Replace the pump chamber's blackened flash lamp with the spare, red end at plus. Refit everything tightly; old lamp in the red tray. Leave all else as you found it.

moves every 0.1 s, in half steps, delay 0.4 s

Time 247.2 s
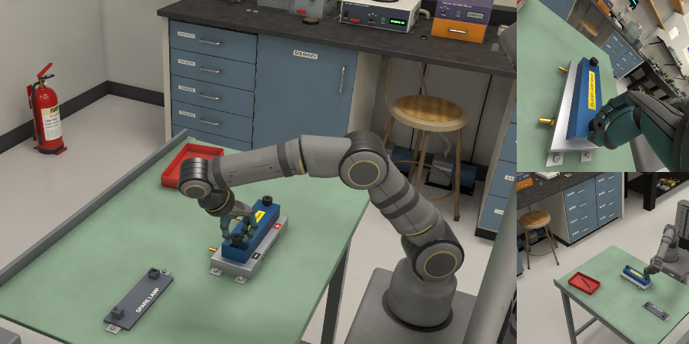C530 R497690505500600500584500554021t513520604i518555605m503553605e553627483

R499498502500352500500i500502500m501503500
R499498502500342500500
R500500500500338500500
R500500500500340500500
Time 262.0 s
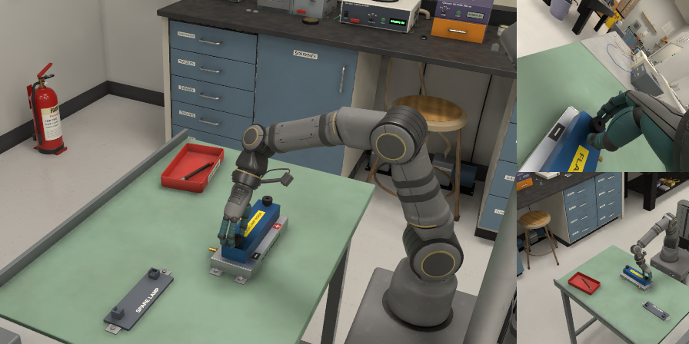C530 R497690505500600501458501409031t513517604i518561605m503561605e570616490

Rt500503500i500496500m500495500
Rt500503500i500498500m500497500
Rm500499499
Rt501509498i499495499m501497498
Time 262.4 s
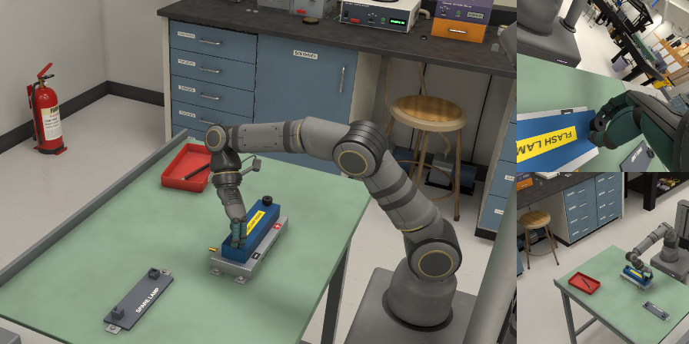C530 R497691505500600500529500404022t513522604i518558605m503556605e554626493

Rt501515495i499491497m501495497
R502498501500526500500t501517495i499490497m501494498
R502498501500564500500t501516495i500490497m500494498
R502498501500606500500t501510497i500494498m500496498
R502498501500634500500m500495498
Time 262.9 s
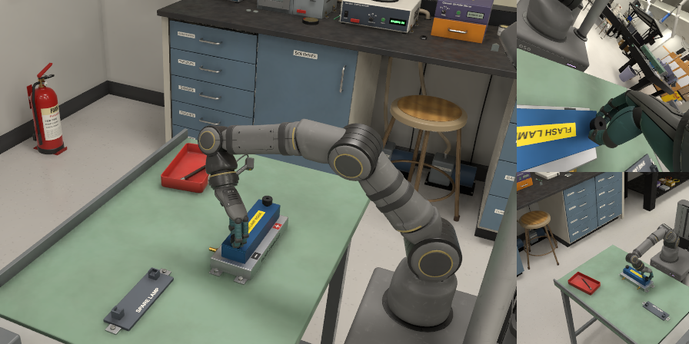C530 R497691505500600500538500407019t513524604i518556605m503554605e552628493

R501498503500652500500
R501498503500658500500m500496499
R501498503500662500500t502513496i499493498m500495498
R501498503500662500500t502515496i499492498
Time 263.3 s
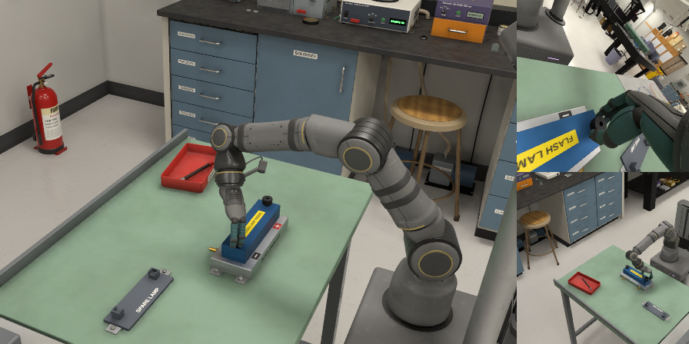C530 R497691505500600500503500400018t512524604i518555605m503554605e556625493

R501498503499646502500t502516495i499490497m501493498
R501498504499624502500
R501498504501602503500
R499498504501588503500m500492497
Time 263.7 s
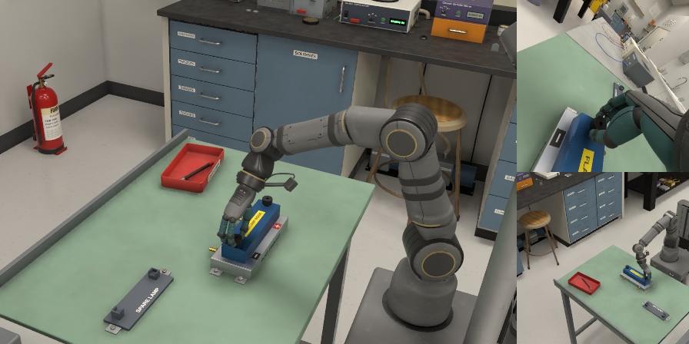C530 R497691505501600501426501433018t513524604i518555605m503554605e574615489

R499498504501582503500
R499498504501582503500
R499498504500582500500
R499498504502584501500
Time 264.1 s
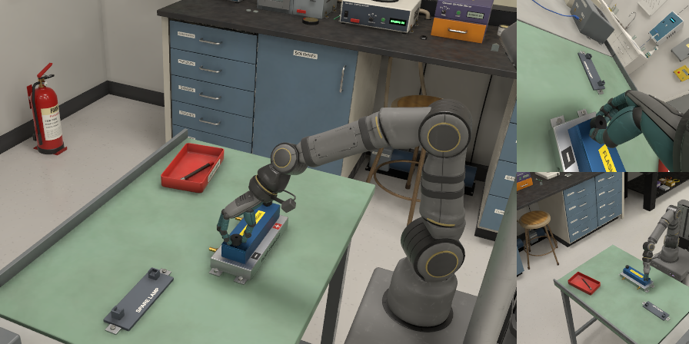C530 R497691505501600500400501495017t513526604i518556605m504555606e590611488

R499498504503600499500
R498498506503624499500
R498498506504644499500
R499498508504656501500
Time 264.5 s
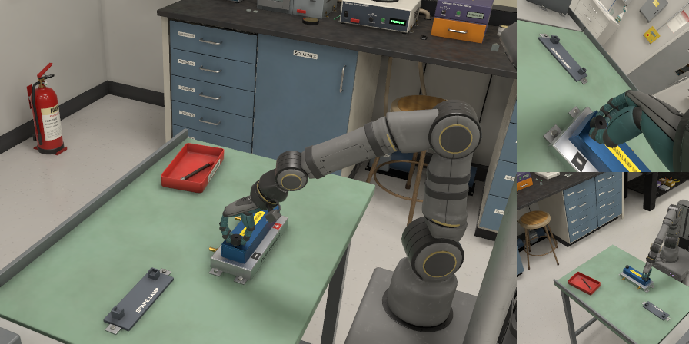C530 R497691505501600499408501539017t514526604i518556605m503554605e593611487

R500498506504662501500e381534478
R502498507504662501500
R503498505503664499500t500517494m501496498
R503498503503662499500
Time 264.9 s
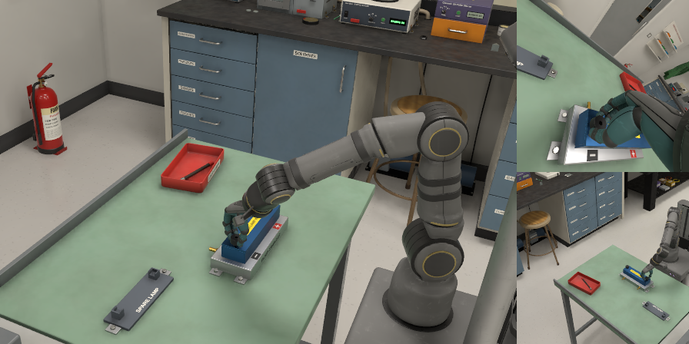C530 R497691505501600498451502587017t514525604i518556605m503553605e586611485

R503498503501642498500
R503498503501610498500t502516495i499493498
R503498503499570497500t502507498i500497499m500498499
Rt503500500i500501500m500501500
